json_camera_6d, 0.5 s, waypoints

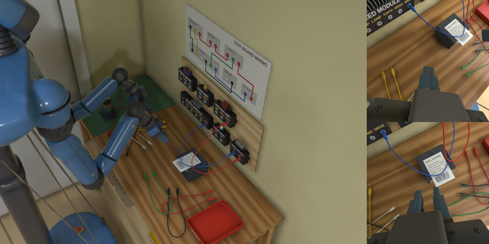R -83 71 1713, 50 53 69, 28 65 -70, 22. L -157 -54 1836, 59 71 38, -32 64 -70, 0. Base. Camera 1437, 0 -73 -68
{"right": {"position": [-0.083, 0.071, 1.713], "rotation": [0.819, -0.546, -0.178, 0.281, 0.651, -0.705], "gripper": 0.022}, "left": {"position": [-0.157, -0.054, 1.836], "rotation": [0.741, -0.288, -0.606, -0.320, 0.643, -0.696], "gripper": 0.000}, "base": [0.000, 0.000, 0.000]}

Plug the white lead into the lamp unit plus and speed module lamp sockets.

{"right": {"position": [-0.143, 0.072, 1.812], "rotation": [0.901, -0.115, -0.419, -0.245, 0.661, -0.709], "gripper": 0.022}, "left": {"position": [-0.302, -0.041, 1.943], "rotation": [0.593, -0.254, -0.764, -0.549, 0.566, -0.615], "gripper": 0.000}, "base": [0.000, 0.000, -0.001]}
